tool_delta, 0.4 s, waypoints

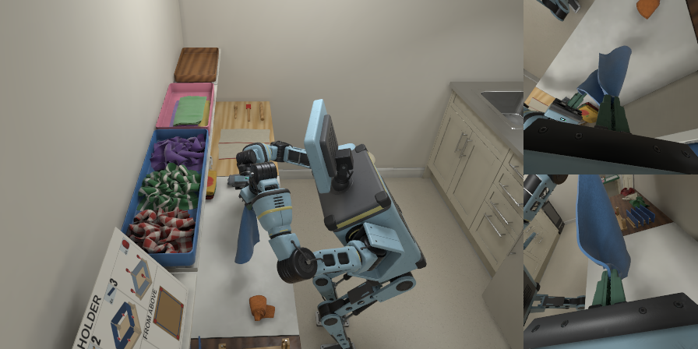R -36 1093 1180, 7 51 -86, -100 5 -5, 3. L -25 962 1029, -21 94 26, -79 -1 -62, 3. Base. Camera 1348, 1 62 78, 100 -2 0

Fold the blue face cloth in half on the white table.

R507499489486490509501 L505506505491498503501 B500500500
